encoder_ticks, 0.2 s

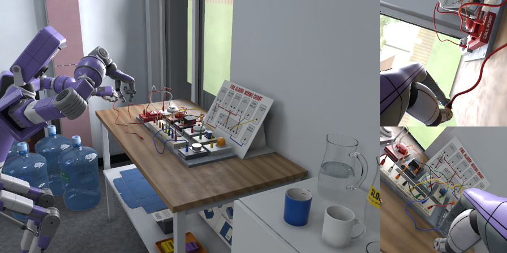R joints 156 60 -84 110 78 -100 40, 516 -283 1067, 0 -26 -97, 100 -1 0, 6, tips 15 32 124, 16 63 126, 6 43 74, -10 41 66. L joints 108 72 -78 123 13 -56 41, 614 292 892, 60 41 -69, -78 46 -41, 0, tips 15 -37 124, 16 -58 126, 6 -44 66, -10 -42 59. Torso joints 268. Base. Camera 50 -1828 1552, 42 83 -36, 89 -45 1
3827,2729,1092,3298,2939,912,2507,6,15,32,124,16,63,126,6,43,74,-10,41,66,3279,2862,1156,3452,2192,1416,2509,0,15,-37,124,16,-58,126,6,-44,66,-10,-42,59,268,0,0,2048

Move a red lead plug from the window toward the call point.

3827,2729,1092,3298,2939,912,2507,7,15,32,124,16,62,126,6,44,74,-10,41,65,3291,2824,1153,3436,2232,1331,2486,0,15,-43,122,17,-53,124,6,-44,66,-10,-42,59,268,0,0,2048
